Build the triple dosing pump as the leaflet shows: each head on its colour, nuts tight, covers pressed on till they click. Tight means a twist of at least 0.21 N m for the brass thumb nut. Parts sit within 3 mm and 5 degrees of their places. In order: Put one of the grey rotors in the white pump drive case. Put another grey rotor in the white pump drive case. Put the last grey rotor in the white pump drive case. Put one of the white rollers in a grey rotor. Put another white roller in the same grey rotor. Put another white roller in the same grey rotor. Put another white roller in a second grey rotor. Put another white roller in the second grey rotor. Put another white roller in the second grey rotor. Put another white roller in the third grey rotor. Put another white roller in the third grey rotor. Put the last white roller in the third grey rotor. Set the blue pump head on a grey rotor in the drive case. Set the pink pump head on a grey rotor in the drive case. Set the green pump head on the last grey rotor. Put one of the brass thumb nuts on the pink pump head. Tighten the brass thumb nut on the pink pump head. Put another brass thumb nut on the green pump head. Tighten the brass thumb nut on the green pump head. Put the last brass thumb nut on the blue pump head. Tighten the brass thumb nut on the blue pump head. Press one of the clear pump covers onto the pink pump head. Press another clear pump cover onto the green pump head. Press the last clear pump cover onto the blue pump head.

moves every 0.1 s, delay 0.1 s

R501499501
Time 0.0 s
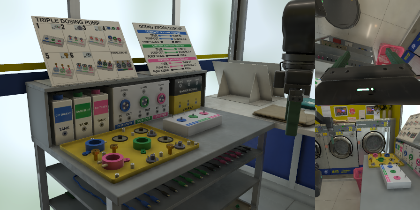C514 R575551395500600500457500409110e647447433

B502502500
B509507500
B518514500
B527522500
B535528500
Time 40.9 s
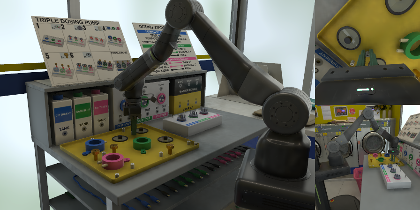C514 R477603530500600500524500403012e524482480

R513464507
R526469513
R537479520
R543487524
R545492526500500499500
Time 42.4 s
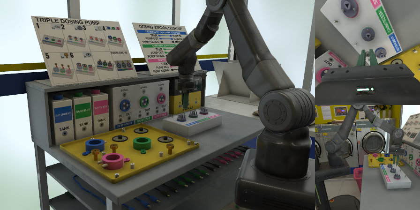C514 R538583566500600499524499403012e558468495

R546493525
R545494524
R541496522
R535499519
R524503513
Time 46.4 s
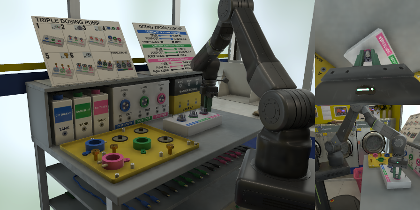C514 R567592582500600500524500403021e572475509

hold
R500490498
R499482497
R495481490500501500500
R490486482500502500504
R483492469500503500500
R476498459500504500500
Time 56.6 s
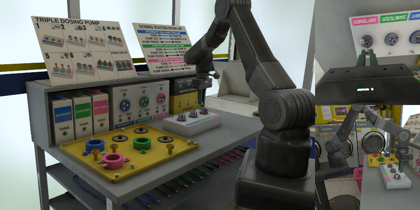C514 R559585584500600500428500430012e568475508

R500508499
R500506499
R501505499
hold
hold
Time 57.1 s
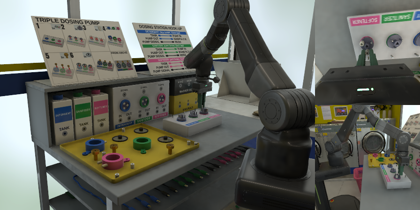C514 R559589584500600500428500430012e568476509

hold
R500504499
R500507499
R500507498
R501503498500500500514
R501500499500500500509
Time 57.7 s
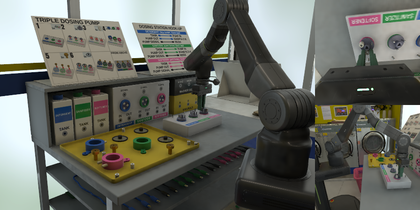C514 R559592584500600500428500430012e567478510

hold
hold
hold
hold
hold
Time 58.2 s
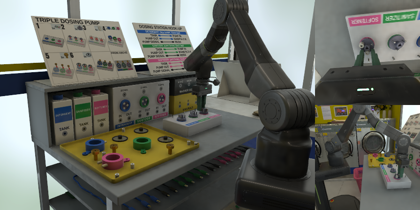C514 R559592584500600500428500430021e567478510

hold
R500490498
R500481497
R497475492
R492476485500500500504
R484485473
R478496462
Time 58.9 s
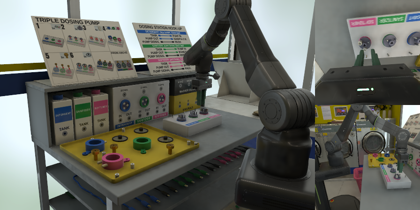C514 R557583581500600500428500430021e568472505

R475502455
R474504453
R474505452
R474505453
R473504453
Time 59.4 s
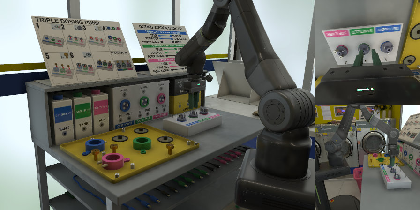C514 R544584559500600500428500430025e563464491

R473505452
R473505452
R474505452
R474504452
R473505452
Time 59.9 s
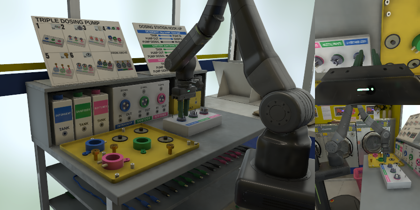C514 R530587534500600500428500430025e556459478

R473505453
R474505453
R474505453
R473505452
R473505453
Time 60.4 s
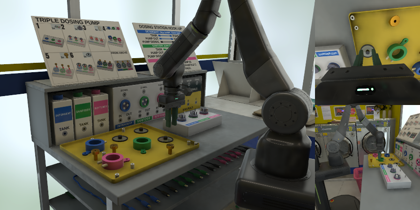C514 R514590507500600500428501431025e548457463

R474505453499501500500
R474505453
R473505453
R473505453
R473505453
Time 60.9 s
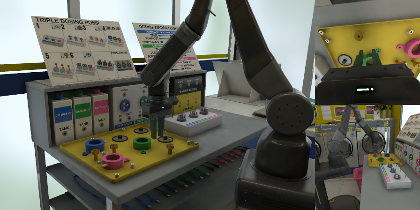C514 R500593484501600500427501431025e542458452

R473505453
R474505454
R477507459
R481508466
R487508477
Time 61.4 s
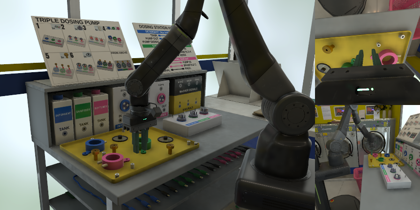C514 R485597458501600500427501431025e533462438

R492508486
R497505494
hold
R501499500500500501500
hold
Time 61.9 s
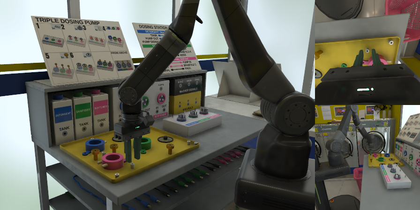C514 R482600453501600500427500431025e530463436

hold
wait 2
R502499501
R502499502
hold
hold
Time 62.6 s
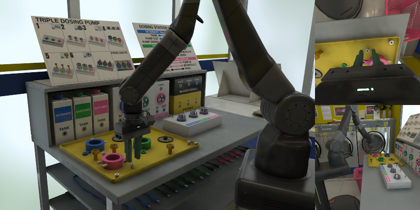C514 R482599453500600500427500431025e530463436

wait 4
R501507500
R501515499500501500500
R501517499
R501513500
R501507500
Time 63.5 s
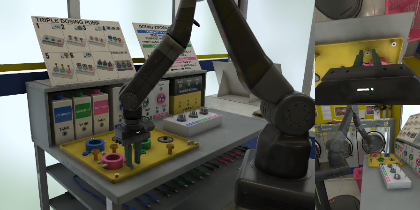C514 R482604453500600500427500432025e526466436

R501502500
hold
R501499501500500500475
hold
hold
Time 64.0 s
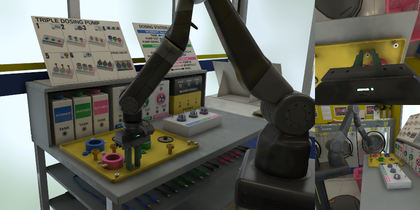C514 R482606453500600500427500432025e525467436

hold
hold
hold
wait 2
R501490500
R503482502
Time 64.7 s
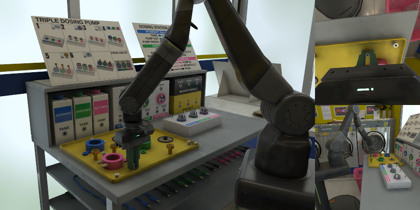C514 R482605453500600500427500432012e526467436

R508479509500503500500
R513482519500506500500
R520487532500509500500
R527492542500510500500
R530494546500510500500
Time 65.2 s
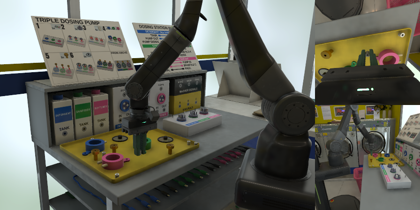C514 R490597466500600500419500441012e535461443

R530494546500510500500
R531493546501510500500
R531493547501510500500
R530493546501510500500
R530494546501509499500
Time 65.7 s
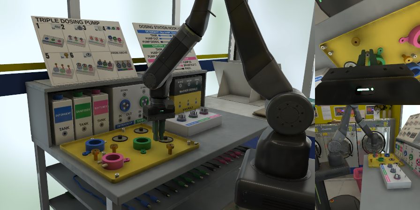C514 R505594488499600499411499455012e542458454

R530494546501509499500
R530494547500510500500
R530493547500510500500
R530493546501510499500
R530494546501510499500
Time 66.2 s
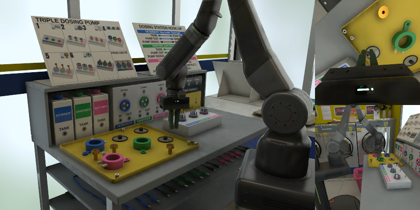C514 R522591515500600499403500474012e552457470

R530494546501510500500
R530494546501510500500
R530493546501510499500
R530493546500510499500
R529493546500510500500
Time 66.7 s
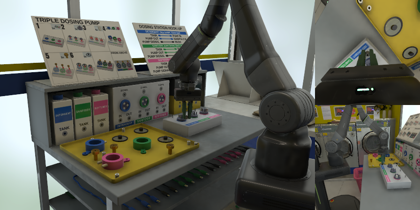C514 R536588538500600500400500491012e558459480

R529494546501510500500
R530493545501510500500
R530493545501510500500
R529493544501510500500
R527494540500510499500
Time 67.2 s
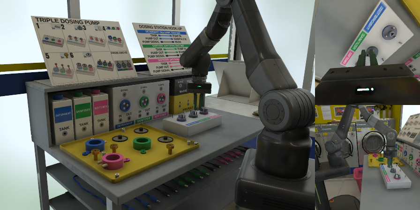C514 R554585565499600500401499511012e567465495

R523495534500510499500
R516496525501510500500
R510497515501509500500
R505498506
R502499501500502500500
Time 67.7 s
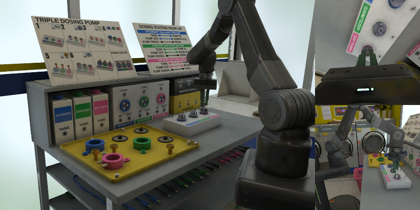C514 R561583577500600500404500526012e570469502

hold
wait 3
R499499498
R499499497
hold
hold
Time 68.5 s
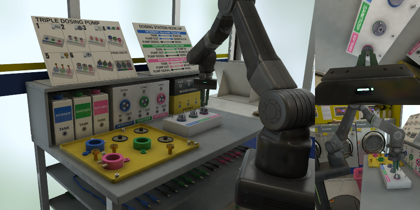C514 R561583577500600500404500527012e570470502

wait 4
R500505498
R500510498
R500511498501500500500
R500508499
R500506499
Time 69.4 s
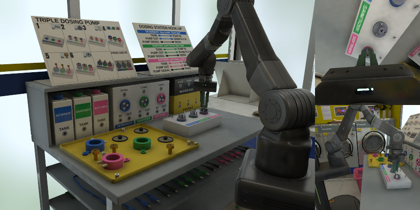C514 R561587576500600500404500527012e569471503

R500505499
R500503499
hold
hold
hold
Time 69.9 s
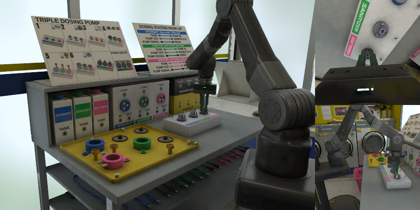C514 R561589576500600500404500527012e569472504

R501503499
R501507499
R501507498
R500503498500500500514
R500500499500500500509
hold
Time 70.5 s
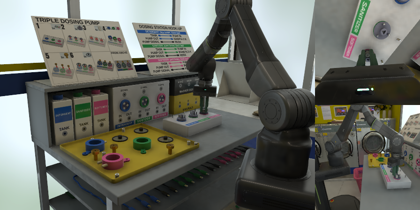C514 R561592576500600500404500527012e569473506

hold
hold
hold
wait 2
R500490499
R499480498
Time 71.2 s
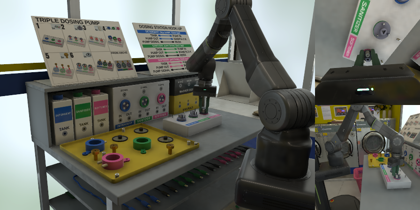C514 R561592576500600500404500527021e569473506

R494474492
R487476486500501500504
R477486476500502500500
R468497468500502500500
R462503462500502500500
